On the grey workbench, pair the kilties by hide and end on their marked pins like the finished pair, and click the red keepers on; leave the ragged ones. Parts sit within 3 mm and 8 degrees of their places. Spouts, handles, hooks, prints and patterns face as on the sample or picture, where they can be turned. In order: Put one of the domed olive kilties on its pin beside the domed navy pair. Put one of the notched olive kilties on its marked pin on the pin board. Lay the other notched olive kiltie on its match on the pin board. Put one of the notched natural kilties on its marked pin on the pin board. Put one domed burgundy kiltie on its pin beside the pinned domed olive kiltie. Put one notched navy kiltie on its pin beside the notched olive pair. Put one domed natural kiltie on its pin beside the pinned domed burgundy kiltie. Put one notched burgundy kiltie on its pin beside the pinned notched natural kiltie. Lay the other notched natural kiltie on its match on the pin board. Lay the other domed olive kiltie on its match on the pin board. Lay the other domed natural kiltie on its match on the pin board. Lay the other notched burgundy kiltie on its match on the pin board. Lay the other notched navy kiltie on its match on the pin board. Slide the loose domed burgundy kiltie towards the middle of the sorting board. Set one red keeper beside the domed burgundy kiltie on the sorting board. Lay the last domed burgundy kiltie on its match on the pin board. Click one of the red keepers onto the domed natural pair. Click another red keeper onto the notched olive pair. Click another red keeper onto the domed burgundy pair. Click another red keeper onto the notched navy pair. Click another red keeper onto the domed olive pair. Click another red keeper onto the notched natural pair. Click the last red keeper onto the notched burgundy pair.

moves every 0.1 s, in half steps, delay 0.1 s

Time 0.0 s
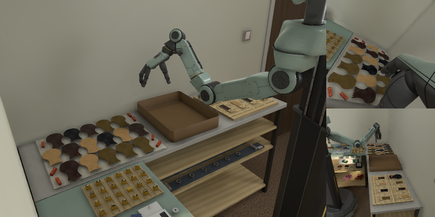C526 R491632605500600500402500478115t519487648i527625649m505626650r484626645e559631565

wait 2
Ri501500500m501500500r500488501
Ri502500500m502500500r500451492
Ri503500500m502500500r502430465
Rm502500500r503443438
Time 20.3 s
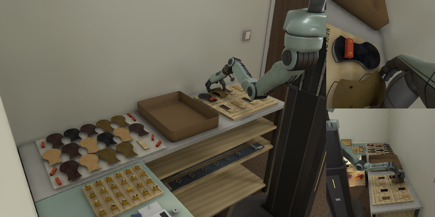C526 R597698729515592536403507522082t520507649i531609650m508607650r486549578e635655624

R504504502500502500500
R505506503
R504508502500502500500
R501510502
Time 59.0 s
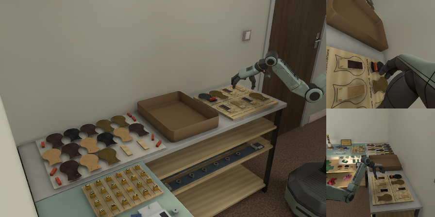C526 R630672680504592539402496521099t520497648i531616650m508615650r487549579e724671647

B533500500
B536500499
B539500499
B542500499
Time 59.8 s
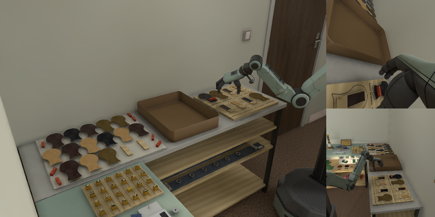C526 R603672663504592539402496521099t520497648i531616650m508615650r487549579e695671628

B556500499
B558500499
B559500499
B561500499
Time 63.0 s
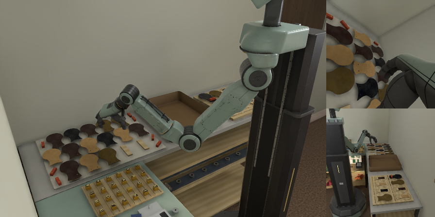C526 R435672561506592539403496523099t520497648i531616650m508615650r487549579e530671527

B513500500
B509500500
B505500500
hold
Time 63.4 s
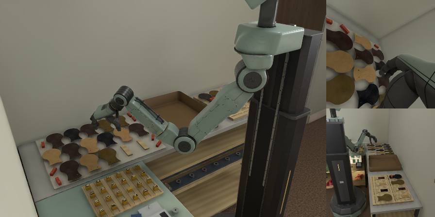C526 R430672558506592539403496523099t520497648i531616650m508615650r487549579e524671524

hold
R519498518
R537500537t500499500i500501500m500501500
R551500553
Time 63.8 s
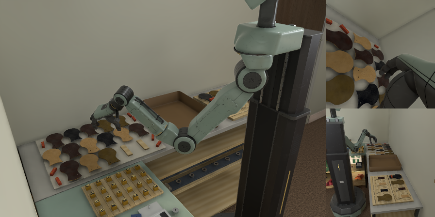C526 R430672559505592539403496523099t520497648i531616650m508615650r487549579e525672524

R563500564
R569500570
R569500570
R566500567
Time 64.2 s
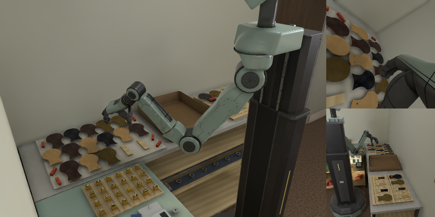C526 R444672573505592539403496523101t519496648i531617650m508616650r487549579e533676530

R562500563
R550500552
R537500537
R520498520
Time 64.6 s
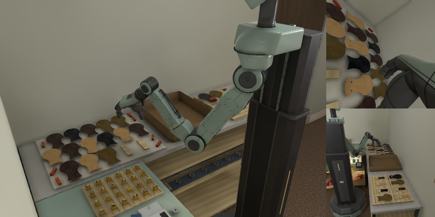C526 R457672587505592538403496523101t519496648i531617650m508616650r487549579e540679536

hold
hold
hold
R500500500500498500500
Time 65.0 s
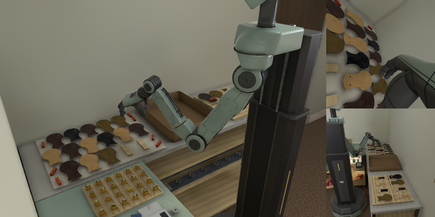C526 R460672590505592539403496523101t519496648i531617650m508616650r487549579e541679537

B498500500
B495500500
B490500500
B486500500
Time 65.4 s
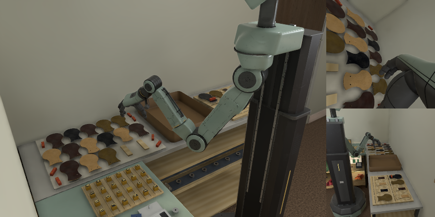C526 R461672590505592539403496522101t519496648i531617650m508616650r487549579e542679538

B482500500
B478500501
B474500501
B471500501
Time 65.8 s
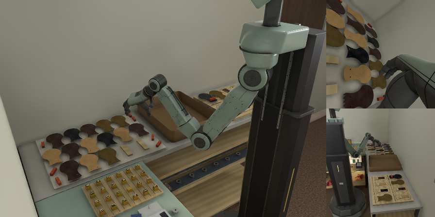C526 R466672594505592539403496522101t519496648i531617650m508616650r487549579e549679542

B467500501
B463500501
B460500501
B457500501
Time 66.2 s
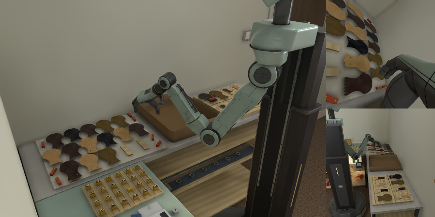C526 R480672601505592539403496522101t519496648i531617650m508616650r487549579e561679549

B454500501
B451500501
B449500501
B446500501
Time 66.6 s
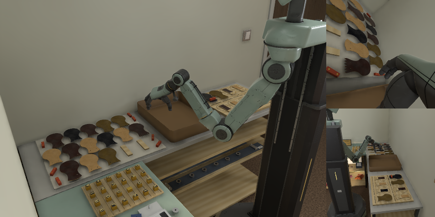C526 R497672612505592539402496522101t519496648i531617650m508616650r487549579e579679560

B444500501
B442500501
B440500501
B438500501
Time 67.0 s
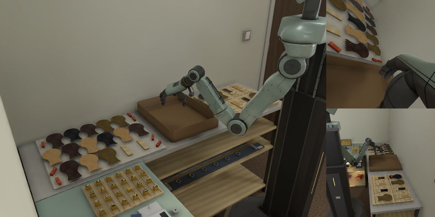C526 R518672624505592539402496521101t519496648i531617650m508616650r487549579e600679573

B437500501
B436500501
B435500501
B435500501
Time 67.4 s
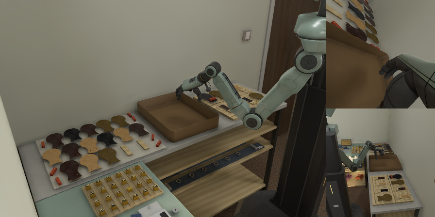C526 R542672639505592539402496521101t519496648i531617650m508616650r487549579e624679588

B434500501
B434500501
B434500501
B435500502
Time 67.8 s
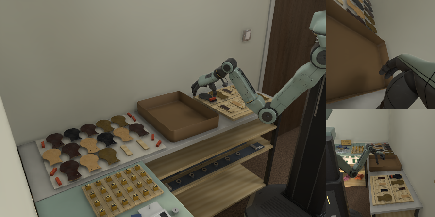C526 R564672652504592539402496521101t519496648i531617650m508616650r487549579e649679603

B435500502
B436500501
B438500501
B439500501
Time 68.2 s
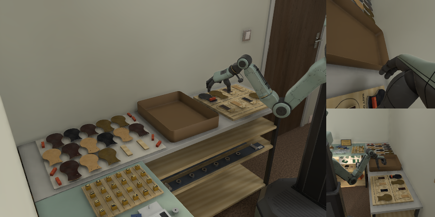C526 R591672669504592539402496520101t519496648i531617650m508616650r487549579e673679618

B440500501
B442500501
B445500501
B447500501
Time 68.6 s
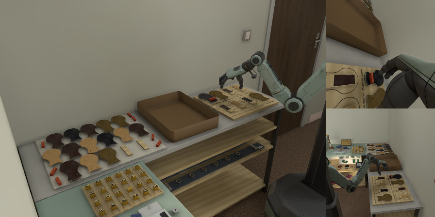C526 R614672683504592539402496520101t519496648i531617650m508616650r487549579e696679633

B449500501
B452500501
R500500500 B455500501
B458500501
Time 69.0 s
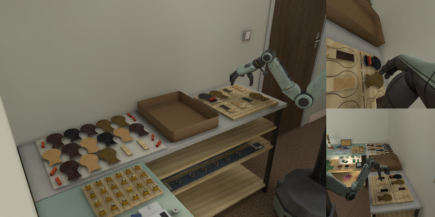C526 R633672695504592539402496520101t519496648i531617650m508616650r487549579e715679645

B461500501
B464500501
B468500500
B472500500
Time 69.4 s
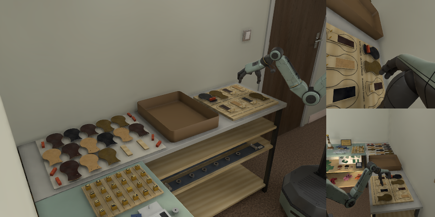C526 R646672703504592539402496520101t519496648i531617650m508616650r487549579e730679654

B475500500
B479500501
B483500500
B487500500
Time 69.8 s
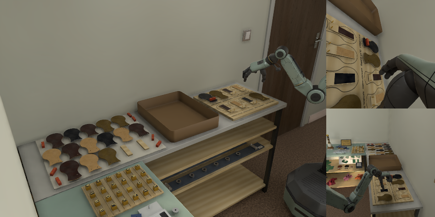C526 R657672710504592539402496520101t519496648i531617650m508616650r487549579e740679660

B491500500
B496500500
hold
hold
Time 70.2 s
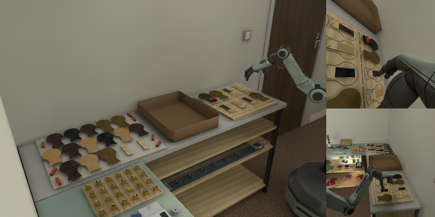C526 R661672712504592539402496519101t519496648i531617650m508616650r487549579e743679662

R512518511
R527540522
R525568520500502500500
R516588513
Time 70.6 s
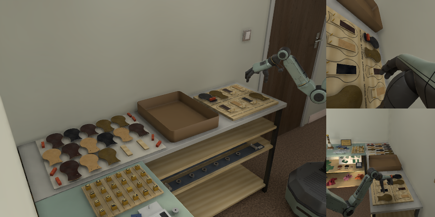C526 R663676715504592539402496520101t519496648i531617650m508616650r487549579e747681662

R508596506
R503590500
R502570499
R502548499
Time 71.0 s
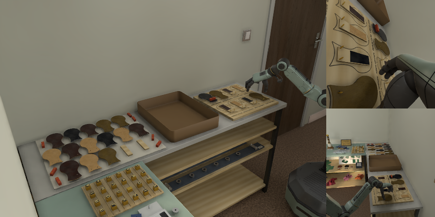C526 R665696717505592539402496521101t519496648i531617650m508616650r487549579e758686657

R500524500
hold
hold
R504502502
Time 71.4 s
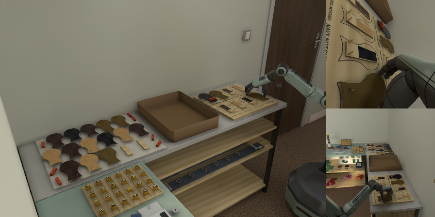C526 R665703717504592539402496520102t519496648i531617650m508616650r487549579e761687656

R508502503500502500500
R510502505
R507502505500500500500
R505502503t501500501i500499501
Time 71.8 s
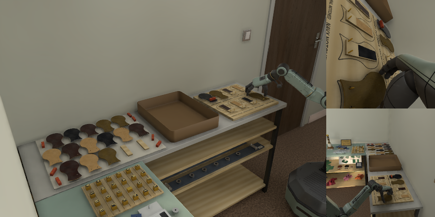C526 R667703717505592539402496521102t519496648i531617650m508616650r487549579e761688656

hold
R499502498
R496504498
R495504497t501504500i500498500m500498500r500500499
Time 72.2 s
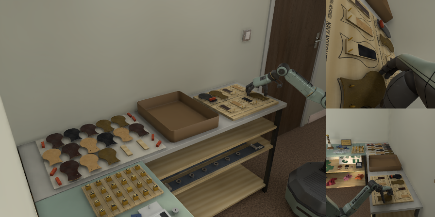C526 R667703717505592539402496521102t519496649i531617650m508616650r487549579e762688656

R495504497t501508501i500498500m500496500r500500496
R495502497
Ri501498500r500500496
R499504498t501503500i501499500m500501500r500500497
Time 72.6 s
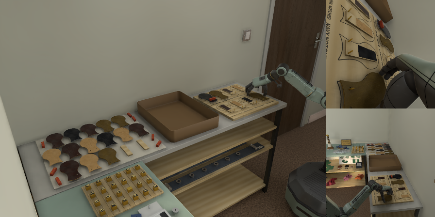C526 R666703717505592539402496521097t518498649i530614650m508613650r487549577e761688656

Rt501501500i501500500r500500497
Rt501499500i501501500m500502500r500501498
R499498498m500502500r500501500
R499492498t502498500r500500502
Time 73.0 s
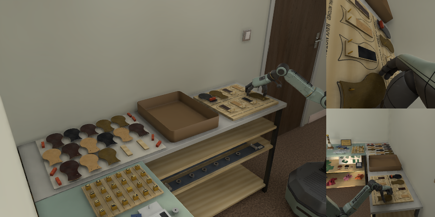C526 R666703717505592539402496521095t518500649i530614650m508614650r487549572e761688656

R500480500i500501500r500500503
R500466500t500498499r500499507
R499448498
R493432495
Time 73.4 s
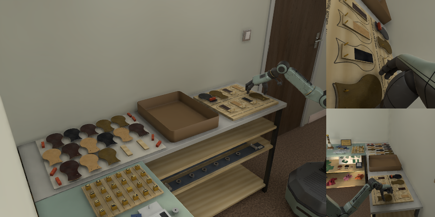C526 R666697717505592539402496521099t519498649i531616650m508615650r487549578e759687656

R483424483
R471424470
R458434457
R449450447
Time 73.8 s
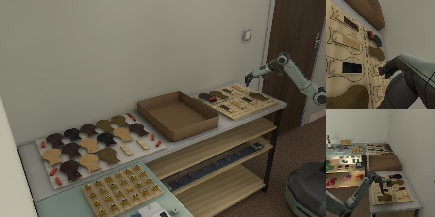C526 R661681712504592539402496521099t519497648i531616650m508615650r487548580e750683659

R441464440
R437474436
R435484434
R435490434
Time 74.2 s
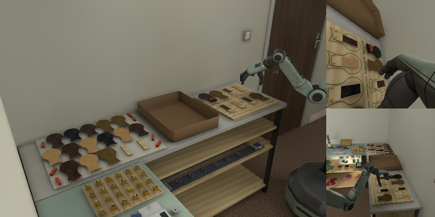C526 R648673698505592539402496521099t519497648i531616650m508615650r487548580e738678656

R438494435
R441498438
R451500450
R464500465
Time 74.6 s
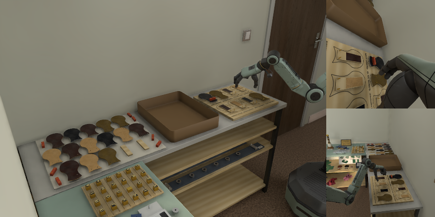C526 R634672684505592539402497521099t519497648i531616650m508615650r487548580e729673650

R483498483
R496498495
hold
hold
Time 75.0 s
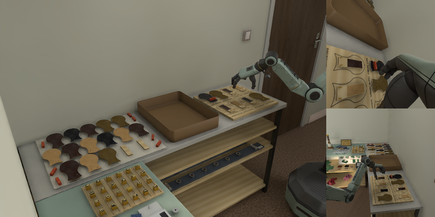C526 R631672680505592539402496521099t519497648i531616650m508615650r487548580e726671648

hold
B502500501
B505500500
B510500500
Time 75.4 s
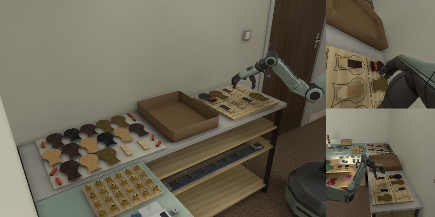C526 R631672680505592539402496521099t519497648i531616650m508615650r487548580e726671648

R499502498 B514500500
B518500500
B522500499
B526500499
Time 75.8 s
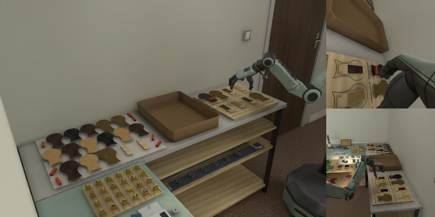C526 R625672676505592539402496521099t519497648i531616650m508615650r487548580e721671645

B529500499
B532500500
B536500500
B540500500
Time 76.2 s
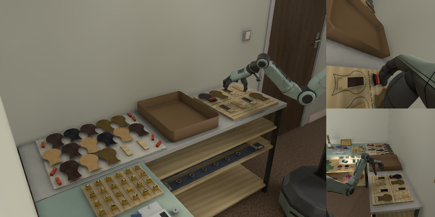C526 R613672669505592539402496521099t519497648i531616650m508615650r487548580e710671638

B543500499
B546500499
B549500499
B551500499
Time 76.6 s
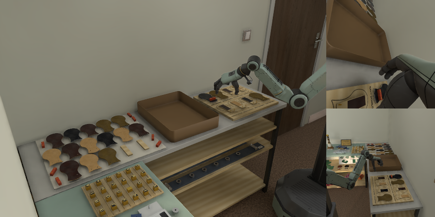C526 R597672659505592539402496521099t519497648i531616650m508615650r487548580e694671628

B553500499
B556500500
B559500500
B560500499
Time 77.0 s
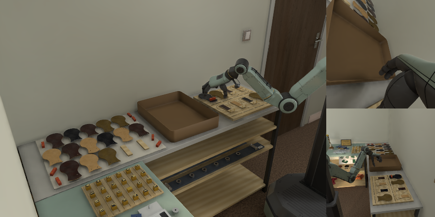C526 R576672646505592539402496521099t519497648i531616650m508615650r487548580e674671615

B561500499
B563500499
B564500499
B565500499
